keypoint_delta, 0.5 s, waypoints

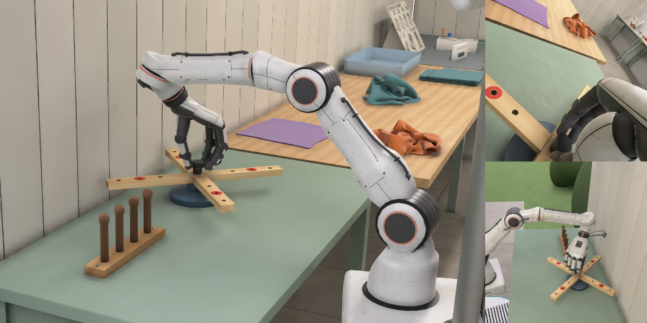R -96 644 2036, -1 100 1, 85 0 53, 25, tips 23 42 177, 30 89 179, 6 87 178, -18 82 172, -39 85 155. Camera 1548, 1 30 95, 100 -4 0

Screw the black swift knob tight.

R501501502510500506490500485t500518495i499487496m500495498r500501500
